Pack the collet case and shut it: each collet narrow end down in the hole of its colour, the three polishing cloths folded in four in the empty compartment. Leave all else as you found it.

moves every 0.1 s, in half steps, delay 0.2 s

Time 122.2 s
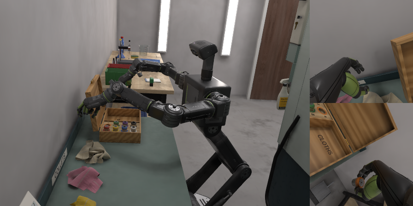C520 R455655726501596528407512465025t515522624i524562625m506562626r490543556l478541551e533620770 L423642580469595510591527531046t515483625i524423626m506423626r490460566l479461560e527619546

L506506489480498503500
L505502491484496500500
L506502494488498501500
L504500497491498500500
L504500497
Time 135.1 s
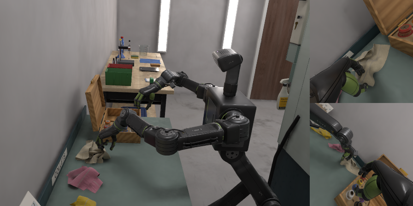C520 R492640614477597488415474455038t515521624i523573625m506574625r490540566l479539560e548619701 L450679567498600501600502491028t515475624i524432625m506432625r490460566l478461559e522631502

L485488469504524522500t500496500i500504500m500503500
L482490465505524523500t500499500i500501500m500501500
L481492467507524524500t500495499i499502499m500502499r500500498l501500498
L479496471507526524500t500499500i500501500m500501500r500500499l501500500
L480500473508526523500t500496499i500502500m500502500r500500498l500500499
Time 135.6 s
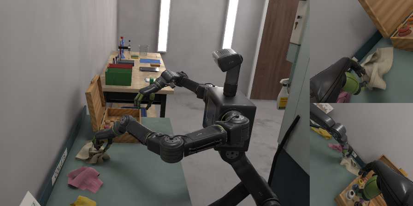C520 R492640614477597488415474455038t515521624i523573625m506574625r490540566l479539560e548619701 L444677560479597507593523471018t515470624i524437625m506437625r490460566l479461559e527633489

L480506473510526519500i500502500m500502500r500500497l500500498
L480508473512526520500t500499500i500499500m500501500r500500501l500500501
L481506476512524520500t500497500i500501500m500501500r500499500l500500499
L485506485509522516500t500502501i500499500m500498500r500500502l500500502e501482494
L492506502507518513500e486444508
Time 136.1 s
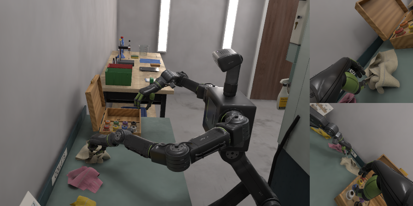C520 R492640614477597488415474455038t515521624i523573625m506574625r490540566l479539560e548619701 L437678554464590524577543453013t515466624i524438625m506440625r490460565l479461558e532636482

L496502500504510509500
L495494484502502505500
L497494485501500503500
Le487442520
hold
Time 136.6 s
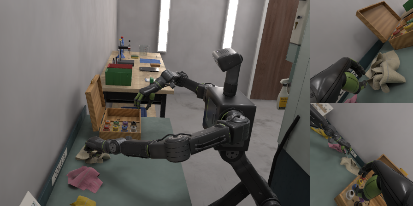C520 R492640614477597488415474455038t515521624i523573625m506574625r490540566l479539560e548619702 L435679551460587529570550449015t515468624i524437625m506438625r490460566l479461559e530627483

R502498501 L503494499
hold
hold
hold
hold
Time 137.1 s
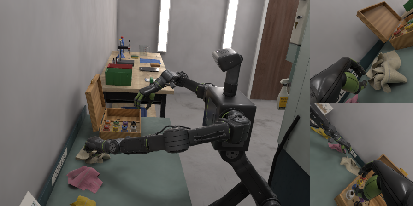C520 R492640614477597488415474455038t515521624i523573625m506574625r490540566l479539560e548619702 L435679551460587530570550449016t515468624i524437625m506438625r490460566l479461559e528619485

hold
L505498503
hold
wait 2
L497508505
L493520510e488514518
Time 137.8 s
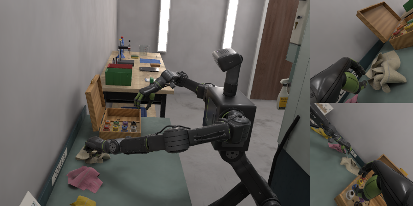C520 R492640614477597488415474455038t515521624i523573625m506574625r490540566l479539560e548619702 L435679552460587530570550449016t515468624i524437625m506438625r490460566l479461559e528619485

Re497504501 L491526513e488520523
Re497502501 L492524511e488518523
L490522510e488516526
L491522509e489518524
L493516508e492516519
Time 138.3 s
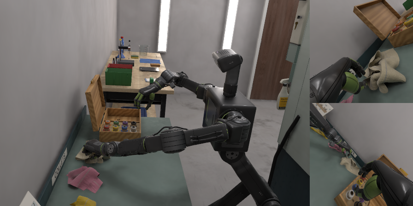C520 R492639614477597488415474455038t515521624i523573625m506574625r490540566l479539560e548619701 L432686555460587530570550449016t515468624i524437625m506438625r490460566l479461559e525623491

L497510505
hold
L503498499
hold
hold
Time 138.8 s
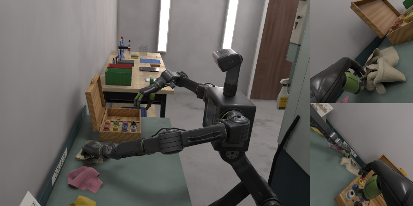C520 R492640614477597488415474455038t515521624i523573625m506574625r490540566l479539560e548619701 L430688556460587530570550449016t515468624i524437625m506438625r490460566l479461559e524626493

hold
L503498499
Lt500496500i500503500m500504500
L502496496
Lt500496500i500503500m500504500
Lt500496500i500504500m500504500
Lt499496500m500504500
Lt499496500i500504500m500504500
Lt500496500i500504500m500504500
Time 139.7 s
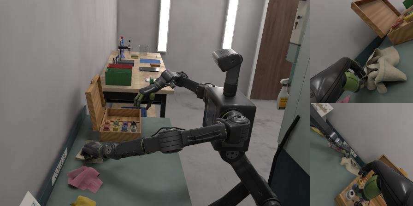C520 R492640614477597488415474455038t515521624i523573625m506574625r490540566l479539560e548619701 L430688555460587530570550449005t516463624i524442625m506443625r490460566l479461559e524625494

Lt500496500i500504500m500504500
Lt500495500i500505500m500505500
Lt500493500i500505500m500506500
Lt500497499i500506499m500507499
Li499507498
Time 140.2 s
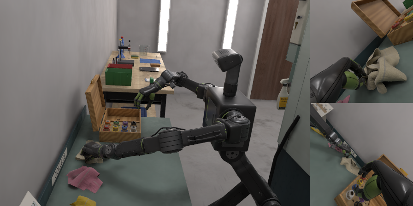C520 R492640614477597488415474455038t515521624i523573625m506574625r490540566l479539560e548619701 L430688556460587530570550449000t515461626i524446626m507447627r490460566l479461559e524625494

Lt502481494i497510497m499511495r500500499l500500499
Lt503467488i495514495m498515492r500500497l500500497
Lt505458481i494517492m497519488l501500497
Lr500500497
Lt506461482i495518492r500500497l501499498
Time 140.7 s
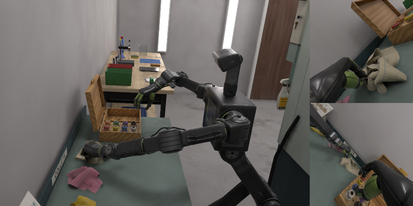C520 R492640614477597488415474455038t515521624i523573625m506574625r490540566l479539560e548619701 L430688556460587530570550449000t514460626i524450626m506449627r490460564l478461558e524625494

Ll500500498
Lr500500497l500500498
Lr500500497l500500498
L504496497l500499498
L506492494r499499498l500499498
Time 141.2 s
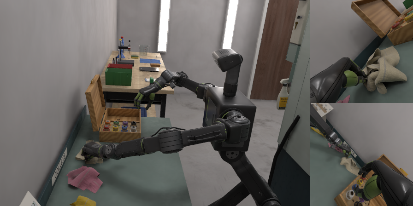C520 R492640614477597488415474455038t515521624i523573625m506574625r490540566l479539560e548619701 L430688555460587530570550449000t514458626i524450626m506449627r491460559l479460554e524625494

L510482490l500499498
L514470483
L519464478r500499499l500499499
L524460477
L527456480r500498499
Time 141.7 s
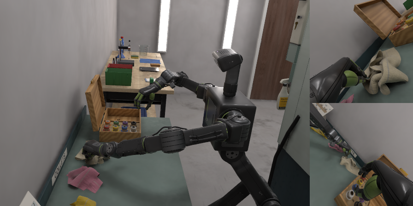C520 R492640614477597488415474455038t515521624i523573625m506574625r490540566l479539560e548619701 L432683552460587530570550449000t514458626i524450626m506449627r490459557l478459551e526621489

L529456484
L529458488
L525466491
L520474493
hold
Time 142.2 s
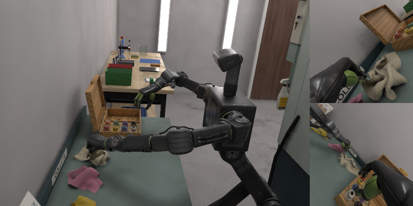C520 R492640614477597488415474455038t515521624i523573625m506574625r490540566l479539560e548619701 L438672548460587530570550449000t514458626i524450626m506449627r490457556l478458551e532617479

hold
hold
hold
hold
L506482501
L507464504500498500500
